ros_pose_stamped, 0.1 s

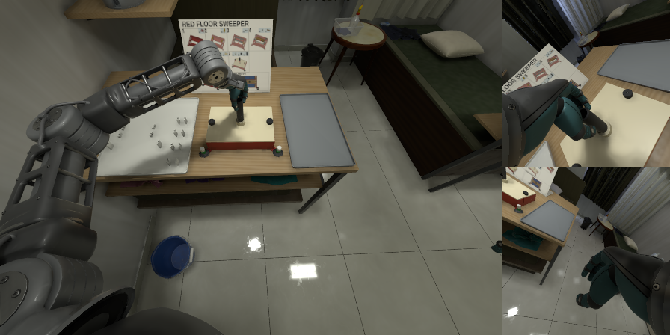R 451 -408 1076, 0 0 -100, 95 30 0, 36, tips 15 21 124, 24 72 126, 6 72 125, -10 41 66. L 642 322 1007, 0 0 -100, -100 -9 0, 33, tips 15 -23 124, 23 -70 125, 6 -71 125, -10 -40 66. Base. Head 29 61. Camera 217 32 1443, 42 23 -88, 49 -87 0
right_pose: {position: {x: 0.4508, y: -0.4084, z: 1.0761}, orientation: {x: -0.591, y: -0.806, z: -0.002, w: 0.001}}
right_gripper: {position: 0.0359}
right_thumb: {thumb_x: 0.0151, thumb_y: 0.0215, thumb_z: 0.1241}
right_index: {index_x: 0.0240, index_y: 0.0724, index_z: 0.1257}
right_middle: {middle_x: 0.0059, middle_y: 0.0723, middle_z: 0.1253}
right_ring: {ring_x: -0.0099, ring_y: 0.0406, ring_z: 0.0656}
left_pose: {position: {x: 0.6418, y: 0.3217, z: 1.0066}, orientation: {x: -0.738, y: 0.675, z: -0.001, w: 0.001}}
left_gripper: {position: 0.0326}
left_thumb: {thumb_x: 0.0148, thumb_y: -0.0231, thumb_z: 0.1244}
left_index: {index_x: 0.0234, index_y: -0.0704, index_z: 0.1251}
left_middle: {middle_x: 0.0064, middle_y: -0.0711, middle_z: 0.1253}
left_ring: {ring_x: -0.0099, ring_y: -0.0403, ring_z: 0.0656}
base: {forward: 0.0000, left: 0.0000, turn_left: 0.000}
head: {pan: 0.509, tilt: 1.071}

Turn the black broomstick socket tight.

right_pose: {position: {x: 0.4509, y: -0.4082, z: 1.0762}, orientation: {x: -0.591, y: -0.806, z: -0.002, w: 0.001}}
right_gripper: {position: 0.0362}
right_thumb: {thumb_x: 0.0147, thumb_y: 0.0207, thumb_z: 0.1243}
right_index: {index_x: 0.0240, index_y: 0.0723, index_z: 0.1257}
right_middle: {middle_x: 0.0060, middle_y: 0.0728, middle_z: 0.1254}
right_ring: {ring_x: -0.0099, ring_y: 0.0405, ring_z: 0.0651}
left_pose: {position: {x: 0.6429, y: 0.3213, z: 1.0065}, orientation: {x: -0.882, y: 0.471, z: 0.000, w: 0.000}}
left_gripper: {position: 0.0325}
left_thumb: {thumb_x: 0.0140, thumb_y: -0.0230, thumb_z: 0.1245}
left_index: {index_x: 0.0233, index_y: -0.0704, index_z: 0.1250}
left_middle: {middle_x: 0.0063, middle_y: -0.0707, middle_z: 0.1252}
left_ring: {ring_x: -0.0100, ring_y: -0.0409, ring_z: 0.0652}
